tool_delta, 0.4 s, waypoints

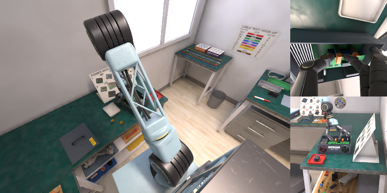R -155 783 704, 0 93 36, -76 -23 61, 28, tips 0 -25 175, 30 100 175, 0 26 179, -30 125 157. Camera 861, 0 73 69, 100 0 0

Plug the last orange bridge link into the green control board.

R498503491502501501500t500500501i500501500m500500500r500500500
